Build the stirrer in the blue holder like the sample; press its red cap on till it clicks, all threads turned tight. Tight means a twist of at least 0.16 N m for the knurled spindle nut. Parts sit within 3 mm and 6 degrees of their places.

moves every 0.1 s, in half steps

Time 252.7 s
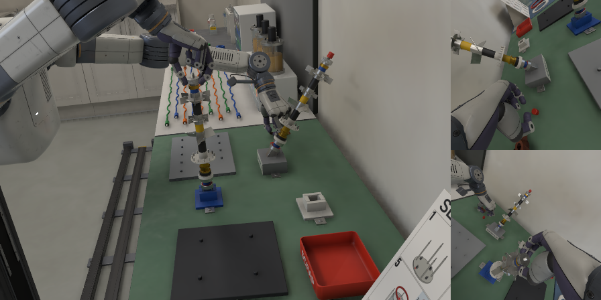C525 R477571497500600499598500518022t514528623i524565625m506564625r490543556l478541551e454514409 L527641567500600500459500591008t517470607i518436608m507457574r490460566l479461559e442573588

Rt500498500i500502500m500502500
Rt500496500i500504500m500504500
Ri500504500
hold
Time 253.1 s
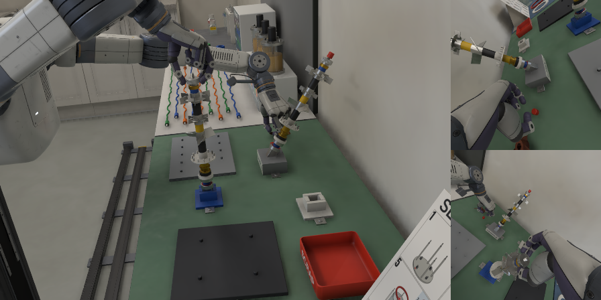C525 R477570497500600499598500518029t513524624i525568625m506568625r490543556l478541551e454513409 L527641567500600500459500591008t517470607i518436608m507457574r490460566l479461559e442573588

Rm500501500
hold
L500508500
Ri500499500 L498520499
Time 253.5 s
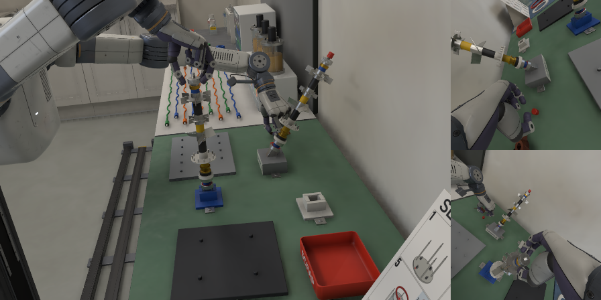C525 R477571497500600499598500518031t513523624i525569625m506570626r490543556l478541551e454513409 L527642567500600500459500591008t517470607i518436608m507457574r490460566l479461559e442573588

L498532499
L498538499
L497534501
L497528501
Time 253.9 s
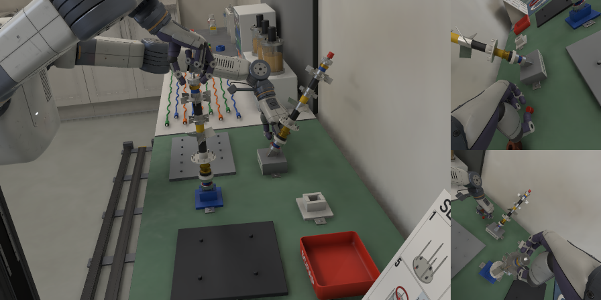C525 R477571497500600499598500518031t513523624i525568625m506570626r490543556l478541551e454513409 L527649567500600500459500591008t517470607i518436608m507457574r490460566l479461559e443577585

L500518500
L501516498
L500512500
hold
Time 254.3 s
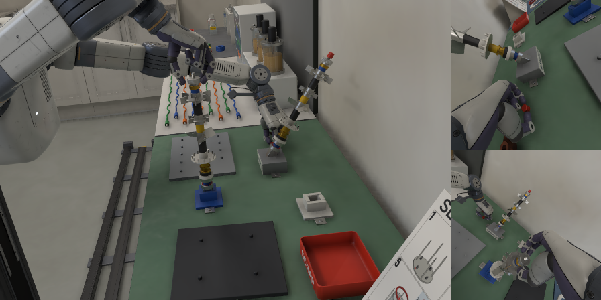C525 R477571497500600499598500518031t513523624i525568625m506570626r490543556l478541551e454513409 L527652567500600500459500591008t517470607i518436608m507457574r490460566l479461559e444579583

hold
hold
Lt500495500i500505501
hold
hold
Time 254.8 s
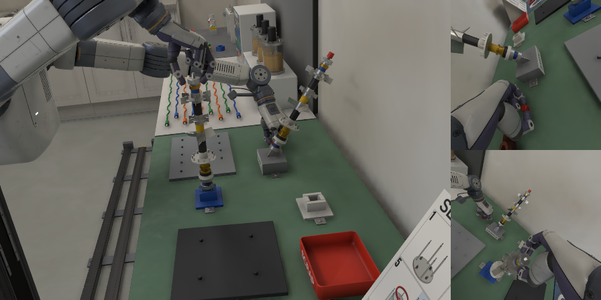C525 R477571497500600499598500518031t513523624i525568625m506570626r490543556l478541551e454513409 L527652567500600500459500591003t517466607i518439609m507457574r490460566l479461559e444579583

Lt500501499i500501499
Lt501500498i501503497m500500499
Lt501497497i501505496m500500497r500500497l500500497
Lt501495497i501506497l501500497
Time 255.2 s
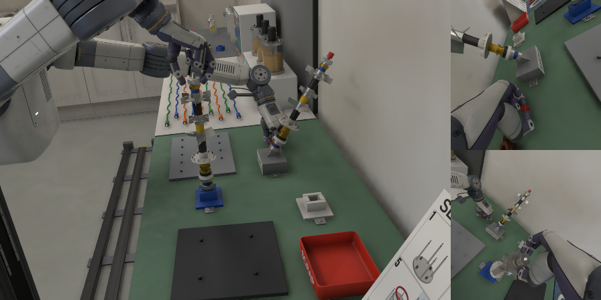C525 R477571497500600499598500518031t513523624i525568625m506570626r490543556l478541551e454513409 L527652567500600500459500591003t518467605i518441607m507457572r490460564l479461558e444579583

Lm500500497r500500497
Li501506498m500500497r500500497l501499498
Lt500496499i501505498m500500497l500500498
R500492500 L500496500t500498500i501503499m500500497r500500497l500500498
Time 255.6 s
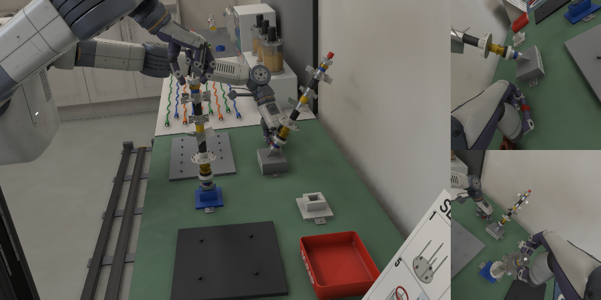C525 R477571497500600499598500518031t513523624i525568625m506570626r490543556l478541551e454513409 L527652567500600500459500591003t518466606i518441608m507457569r490460561l479460555e444579583

R500480500 L500488500t500499500m500500497l500500498
R500462500 L500478500i500503499m500499498r500499498
R498450499 L498470499l500499499
R494450494502498501500t501500500i500501500m500501500r500498502l500499502e483478488 L496458494500498500500r500498500
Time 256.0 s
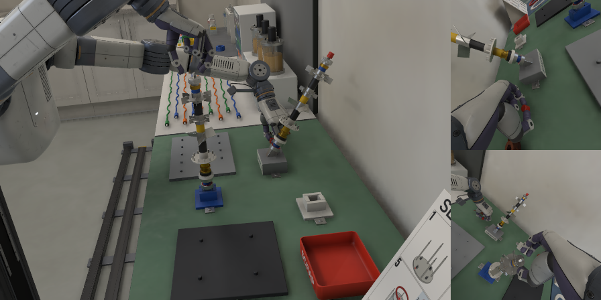C525 R477563497500600500598500518031t513523624i525568625m506570626r490543556l478541551e453511408 L526648567500600500459500591003t518467606i518441608m507456566r490459559l478460553e443577585

R486462485i499501500r500499504l500499503 L492446487
R481478479504498501500t501500501r500498507l501497504 L485434474500496500500t500498499r500499500e476458549
R478494476504498501500i499501500m501500500l501499505 L476428458500496500500t500497499i501504499e475452551
R477502474506496502500r500500504 L469422446500496500500
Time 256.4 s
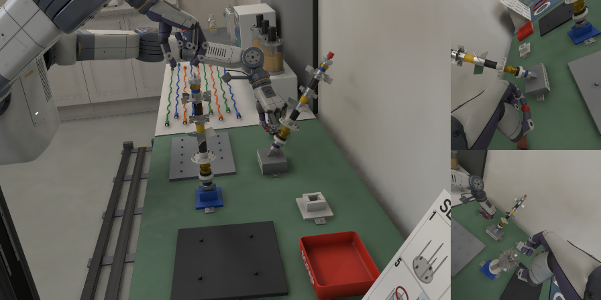C525 R474559493499600502598500519032t514523624i524570625m506570626r490541563l479539556e450509404 L523634560500600501457499590003t518467606i518441608m507456566r490458559l478459553e438570595

R471508465505494504500r500500502l500500503 L463418438500496500500i501504498r500500499
R467514454509494505500r500500502 L462416435498494499500m500500499
R461524437511492504500l500500502 L461416433497494501500t500496498l500500499
R465534419513490504500t501496500i500504500m500504500r500500502 L461416433499494502500t500495498i500505498m500500498r499499498e488450517
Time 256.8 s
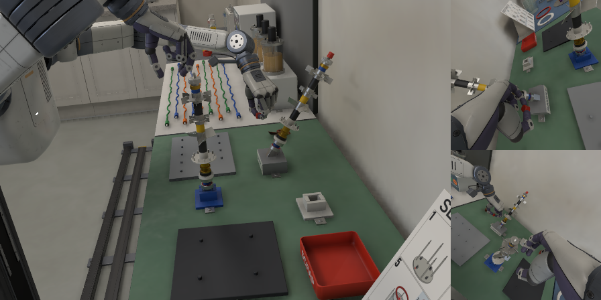C525 R467562483497600509597501524032t514523625i524570625m507570626r490541565l478539559e447514391 L515618548500600500453500588003t518467606i519441608m507456565r490458558l478459553e433561602

R475546408515488507500r500499501 L463418433l500499499e493448510
R490556400517488507500 L461416431500496500500t500494498i501506497m500499498l500499499e496448505
R504562403517488507500t500499500 L463416433500494500500t501494497r500499499
R517566407517488507500e412592394 L463416433t501493497i502507496
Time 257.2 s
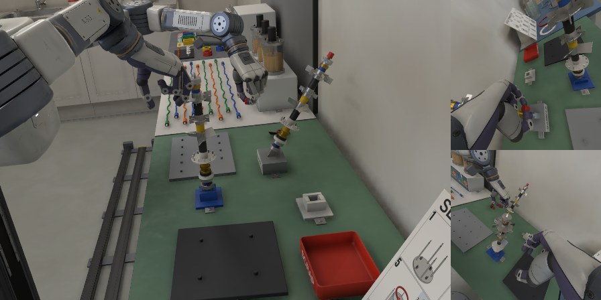C525 R465574464491598519594502533040t515519625i524574625m507574626r490540566l478539560e435530367 L508601534500600501450500587003t517466606i518441608m507455563r490457557l478458552e432551604

R525568409517488507500e404584408 L462416435499496502500
R529570409517488506500e397576423 L461418433497496501500t501495498i501506497r500500499l500500499
R529570409517488506500e398566438 L461418433499494502500
R529566411517488506500 L462418435500494500500t500497499i500504498r500501500l501500500
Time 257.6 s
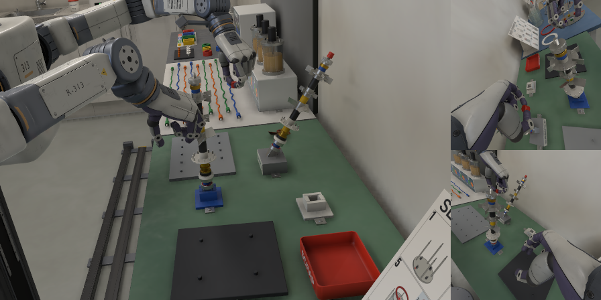C525 R470587447484594530591502541040t515519625i524574625m507574626r490540566l478539560e415546351 L500585521500600500447500585003t518466606i518441608m507455563r490457556l478458551e432541602

R528564414517488506500 L463414433m500501502r500501502l501501502
R525558424513490504500 L462420435500496500500
R521550435511492504500 L461424437500496500500
R516538451508492502500 L461440445499496502500m500500501r500500501
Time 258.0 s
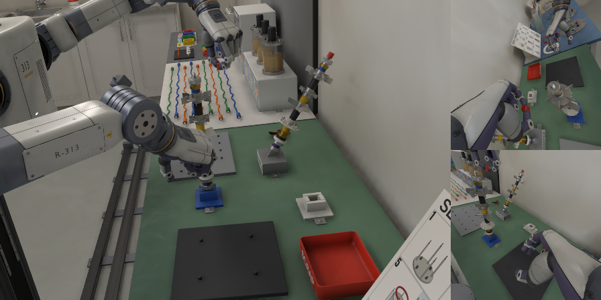C525 R474598432479590538588501547040t515519625i524574625m507574626r490540566l478539560e403552347 L492569508500600501445500583003t517467606i518441608m507456565r490458558l478459553e434532597

R512528464506494502500 L459456451e502462482
R507516479 L460476462i501505498
R503506490502500501500 L468490475500498500500
L480496485t501496498r500500499
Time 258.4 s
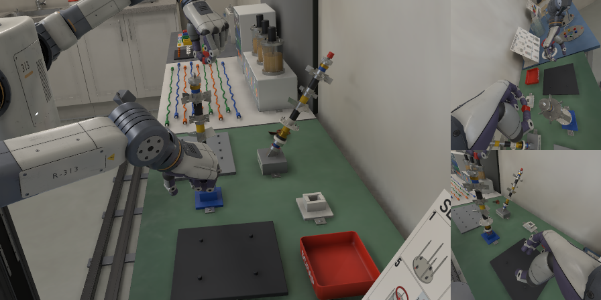C525 R475601428478589539587500549040t515519625i524574625m507574626r490540566l478539560e401553346 L485564501500600500444500583003t517467606i519441609m507456565r490458558l478459553e435526594

Lm500500499
L499500497
L500500500i500505497l500500499
Lr500499499l500499499
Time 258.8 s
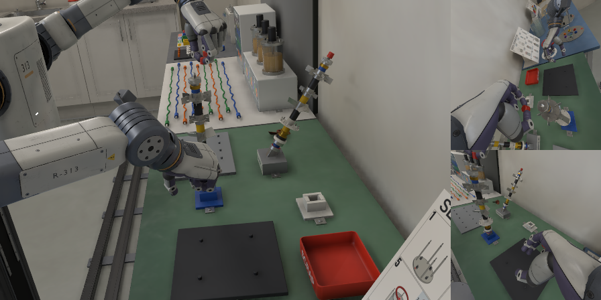C525 R475601428478589539587501549040t515519625i524574625m507574626r490540566l478539560e401553346 L485564501500600500444500583003t518467606i518441609m507456565r490458558l478459552e435525594

Lt500495498m500500499
hold
R502502501
R501502503
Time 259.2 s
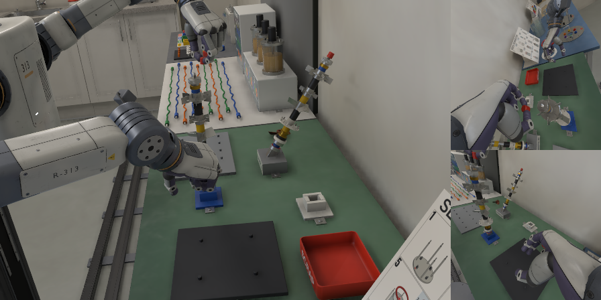C525 R476601429478589539587501549040t515519625i524574625m507574626r490540566l478539560e401553346 L484564501500600500444500583003t518467606i518441609m507456564r490457557l478458552e435526594

hold
hold
hold
L490502493
L480502485
